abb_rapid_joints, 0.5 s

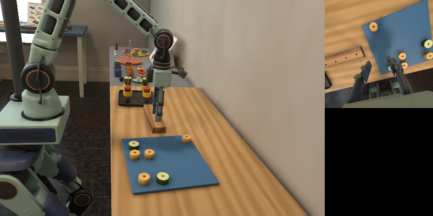R joints -9 16 -19 111 6 54 -13, 455 -55 140, 0 0 -100, 0 -100 0, 56. Torso joints 344. Base. Camera 278 -940 578, 20 89 -42, 98 -17 9
MoveAbsJ [-8.7,15.6,-18.7,111.1,6.4,54.2,-13.0], vmax, fine, tool0;
g_MoveTo 56.5;
Set_torso [344.5];
Set_base [0.0,0.0,0.0];

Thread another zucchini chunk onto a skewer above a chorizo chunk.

MoveAbsJ [3.6,22.4,-23.3,107.5,10.9,52.1,-31.9], vmax, fine, tool0;
Set_base [0.0,-0.1,0.0];
